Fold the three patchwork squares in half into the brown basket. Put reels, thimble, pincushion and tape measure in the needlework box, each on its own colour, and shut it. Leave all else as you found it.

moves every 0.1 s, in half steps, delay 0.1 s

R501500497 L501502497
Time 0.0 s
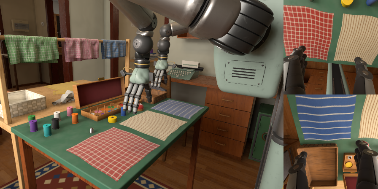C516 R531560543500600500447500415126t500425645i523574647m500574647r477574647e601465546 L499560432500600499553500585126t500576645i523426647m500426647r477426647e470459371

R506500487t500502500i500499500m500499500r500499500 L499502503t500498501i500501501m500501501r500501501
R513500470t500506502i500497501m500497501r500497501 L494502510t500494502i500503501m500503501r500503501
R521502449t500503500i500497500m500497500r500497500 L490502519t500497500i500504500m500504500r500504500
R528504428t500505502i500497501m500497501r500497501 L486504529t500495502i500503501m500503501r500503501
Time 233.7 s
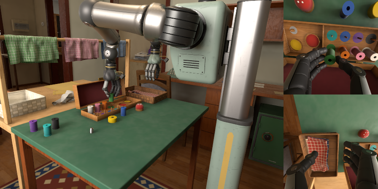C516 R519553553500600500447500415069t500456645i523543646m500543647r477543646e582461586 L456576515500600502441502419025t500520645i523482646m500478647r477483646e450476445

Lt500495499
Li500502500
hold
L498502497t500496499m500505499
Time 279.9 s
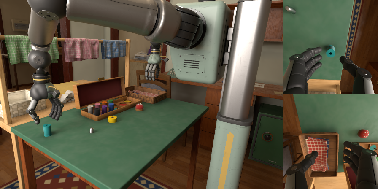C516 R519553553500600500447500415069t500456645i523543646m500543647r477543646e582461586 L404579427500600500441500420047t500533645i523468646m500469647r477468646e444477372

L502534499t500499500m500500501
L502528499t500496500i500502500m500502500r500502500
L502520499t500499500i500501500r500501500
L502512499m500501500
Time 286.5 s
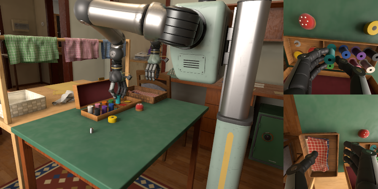C516 R520553553500600500447500415069t500456645i523543646m500543647r477543646e582461586 L466575507503600503441504419023t500519644i523485645m500478647r477485645e448475439

Lt500495499i500499500m500509497
Lt500497500m500508498r500499501
L501502497t500498500i500498501m500507498r500498501
L501502497498500501500i500498501
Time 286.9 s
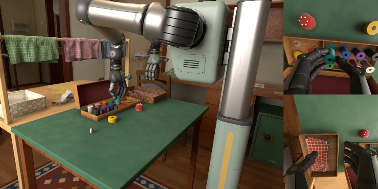C516 R520553553500600500447500415069t500456645i523543646m500543647r477543646e582461586 L466575507503600503441504419024t500520645i523485645m500478647r477484645e447475439

Lt500498499i500497501m500505499r500498501
L501504497t500499499
L500506496r500498500
L500508496m500504499
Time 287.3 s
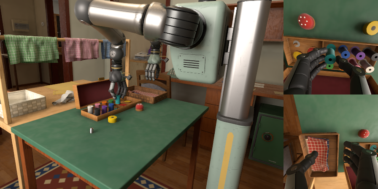C516 R520553553500600500447500415069t500456645i523543646m500543647r477543646e582461586 L466575507502600502441503419024t500521645i523482646m500479647r477482646e448475440

L501510497t500497499m500504499
L501512497t500494499i500501500m500505499r500501500
L501512497t500492497i500502499m500507498r500503499
L499512498
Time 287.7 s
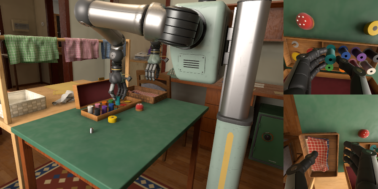C516 R520553553500600500447500415069t500456645i523543646m500543647r477543646e582461586 L466577507502600502441503419024t500521645i523482646m500479647r477481646e448476440

L499514498t500494498m500507498e502498503
L501514497t500496499
L501514497m500508498
L501514497
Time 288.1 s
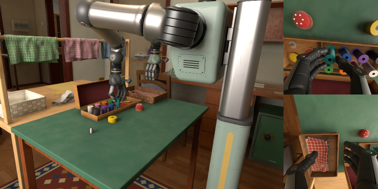C516 R520553553500600500447500415069t500456645i523543646m500543647r477543646e582462586 L466580507502600502441503419023t500519645i523483645m500478647r477484645e448477440

L501514497r500500501
L501512497
L501508497
Lt500497499m500506498r500499500
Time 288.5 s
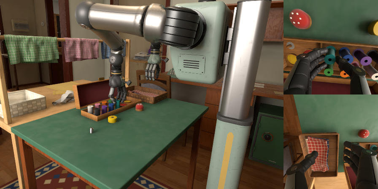C516 R520553553500600500447500415069t500456645i523543646m500543647r477543646e582462586 L466583507502600502441503419024t500520645i523483645m500478647r477484646e448479441

L501502497i500499501
Lt500498500m500506499
Lr500499500
Lt500499500m500503500
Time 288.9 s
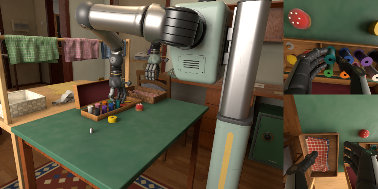C516 R520553553500600500447500415069t500456645i523543646m500543647r477543646e582462586 L466583507502600502441503419024t500521645i523482646m500479647r477483646e448479441

Lt500499500i500501500m500499500r500501500
L502500499t500500499i500500499r500499500
Li500499499m500499499
Lt500501499m500499499r500498500
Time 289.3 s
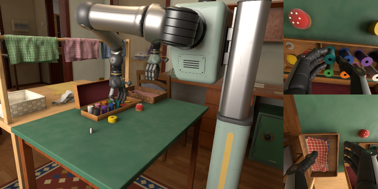C516 R520553553500600500447500415069t500456645i523543646m500543647r477543646e582462586 L466583507502600502441503419026t500521645i523483646m500477648r477482646e448479441

Lt500502500i500498500r500498500
Lm500499500
Li500498500r500498500
Lt500504500i500495501m500498500r500495500
Lm500499500
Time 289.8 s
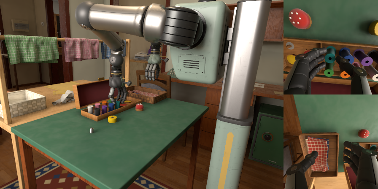C516 R520553553500600500447500415069t500456645i523543646m500543647r477543646e582462586 L466583507502600502441503419029t500522645i523481646m500476647r477480646e448479441

hold
hold
Li500499500
hold
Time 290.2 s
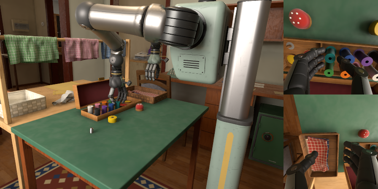C516 R520553553500600500447500415069t500456645i523543646m500543647r477543646e582462586 L466583507502600502441503419033t500525645i523476646m500475647r477476646e448479441

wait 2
R501502497500498500500 L501492497t500502500i500499500
R503502498500494500500 L502484496r500499500
R504502500500490500500 L502480496i500499500
R506502499500488500500 L502480499500502500500
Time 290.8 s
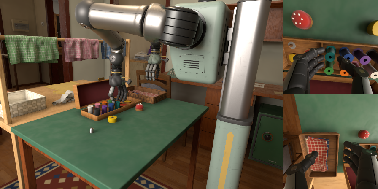C516 R520553553500600499450500413069t500456645i523543646m500543647r477543646e582462586 L466581507502600502441503419034t500527645i523475646m500475647r477475646e448477441

R506502499500486500500 L501482497500508500500
R504502500500486500500 L500484496500516500500i500499500m500499499r500499500
R505502501501486502500 L499484491500526500500
R507502500501486502500 L499484487501534502500m500499500
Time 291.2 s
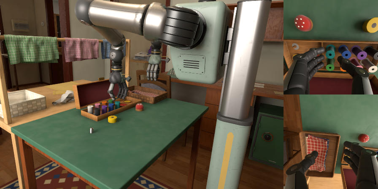C516 R521554554500600499459499409069t500456645i523543646m500543647r477543646e583462586 L466576507503600502434503425035t500527645i523475647m500475646r477475646e448475440

R506502499500486500500 L496486481501536502500
R504502500502488499500 L497488479500536500500
R504502500502488499500 L496492477500538500500e499476487
R506502499500486500500 L496494477500538500500e500476488
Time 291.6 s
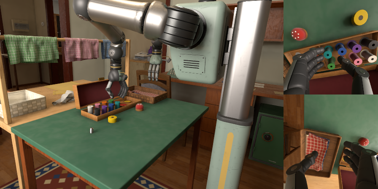C516 R522554554500600500469500405069t500456645i523543646m500543647r477543646e584463586 L466573503503600501416503446036t500527645i523474647m500474647r477474646e447471437

R506502499500486500500 L495498475500536500500
R507504500500488500500 L498500476500536500500
R504504500500486500500 L495502475500536500500
R504502500500486500500 L494502473500536500500
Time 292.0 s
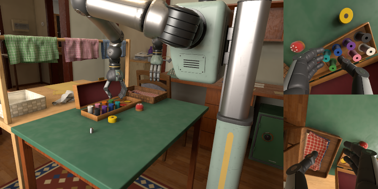C516 R523554555500600500478500402069t500456645i523543646m500543647r477543646e585463586 L464573498503600500404503471036t500527645i523474647m500474647r477474646e447467434

R504502500500486500500 L494502473501538502500
R506502499500486500500 L494502473501538502500
R507502500500488500500 L493500472500538500500
R507502500501488502500 L494500469500536500500e502478483
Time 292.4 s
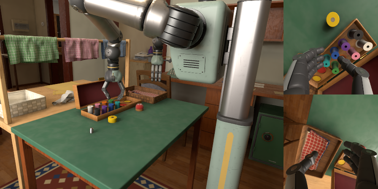C516 R524555555500600499489499401069t500456645i523543646m500543647r477543646e587464587 L463573493502600500400502499036t500527645i523474647m500474647r477474646e446465430

R504502500501486502500 L493502467500536500500e502480483
R506502499500486500500 L493502467501538502500
R504502500500486500500e498492497 L493502467501538502500
R504502500500486500500 L491500468500536500500
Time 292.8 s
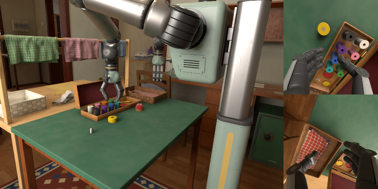C516 R525555556500600499499499400069t500456645i523543646m500543647r477543646e588465587 L461573486502600499404502527036t500527645i523474647m500474647r477474646e446462426

R504502500500486500500 L490500467500536500500
R506504499502488499500 L493502465500538500500
R506502499502488499500 L492502466500538500500
R506502499500486500500 L492502466500536500500
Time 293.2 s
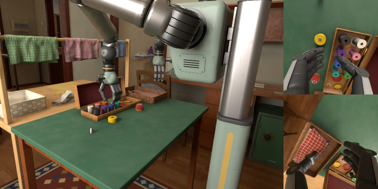C516 R526555556500600500509500400069t500456645i523543646m500543647r477543646e589464587 L459573480502600499415502553036t500527645i523474647m500474647r477474646e445460420

R505502501500486500500 L492502466501536502500
R505502501500486500500 L492502466501538502500
R506502499501486502500 L490500467500538500500e495502468
R506502499501488502500 L492502466500536500500e493508465
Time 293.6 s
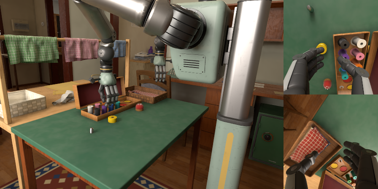C516 R527555557500600500520500402069t500456645i523543646m500543647r477543646e590465587 L457573473501600499434501575036t500527645i523474647m500474647r477474646e444458414

R504502500500488500500 L492502466500536500500e495504468
R504502500500486500500 L492500466500538500500e495508468
R507504500500486500500 L492502466501538502500e493514460
R507504500500486500500 L493502467501536502500e496512465
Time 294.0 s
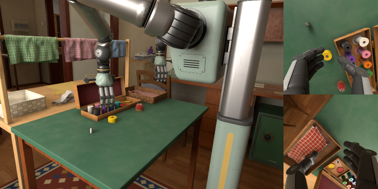C516 R528556558500600500531500405069t500456645i523543646m500543647r477543646e592466587 L455573465501600499460501592036t500527645i523474647m500474647r477474646e443461404

R504502500500486500500 L493502467500538500500e501498469
R504502500500486500500 L492502470500538500500e499504466
R505502501500488500500 L492500470501536502500e497516463
R507502500500488500500 L494502469500536500500
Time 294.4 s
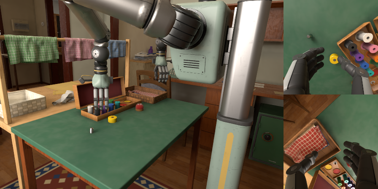C516 R529556558500600499539499408069t500456645i523543646m500543647r477543646e593466587 L453573459500600499484501599036t500527645i523474647m500474647r477474646e442462399

R507502500501486502500 L494502469500538500500
R507504500501486502500 L493502472500538500500e502508467
R505504501500486500500 L494502473501536502500e501518465
R505502501500486500500 L493504472500536500500e501514465
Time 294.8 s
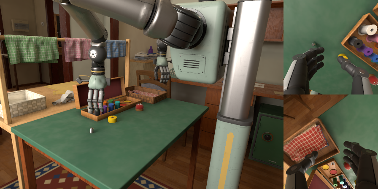C516 R530557559500600500550500413069t500456645i523543646m500543647r477543646e595467587 L451573452500600499515501599036t500527645i523474647m500474647r477474646e442465389

R504502500500488500500 L495506471500538500500e504504475
R506502499500488500500 L495508471500538500500
R507502500502486499500 L495510471500538500500
R507502500502486499500 L493512472501538502500
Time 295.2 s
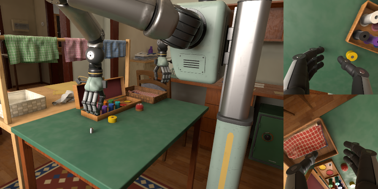C516 R531557559500600500557500418069t500456645i523543646m500543647r477543646e596468587 L450574447500600499539501592036t500527645i523474647m500474647r477474646e443466384

R505504501500486500500 L494514473501536502500e504514470
R505504501500486500500 L496514472500536500500e504518470
R505502501500488500500 L496514477500538500500e503524473
R507502500500488500500 L495514480500538500500t500499500i500501500m500501500r500501500e503522473
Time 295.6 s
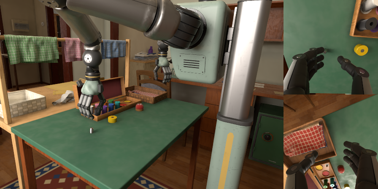C516 R532557559500600500565500424069t500456645i523543646m500543647r477543646e597468587 L449576441500600500563501578036t500527645i523474647m500474647r477474646e444469378

R507502500500486500500 L496514481500536500500t500497500i500502500m500502500
R505502501501486502500 L496514486500538500500t500499500i500501500m500501500
R505504501501486502500 L497514488500538500500
R505504501500486500500 L498514489500536500500r500501500
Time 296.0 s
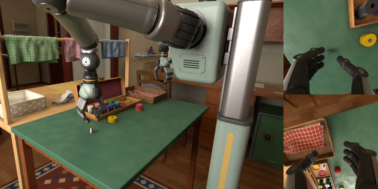C516 R533557560500600500572500431069t500456645i523543646m500543647r477543646e598469587 L447579438500600500583500556033t500526645i523475646m500475647r477475646e444473373

R507504500500486500500 L498512492500530500500
R507502500500488500500 L497512495501524502500i500501500m500501500
R505502501500490500500 L500514496
R503502501500492500500 L500514496500504500500
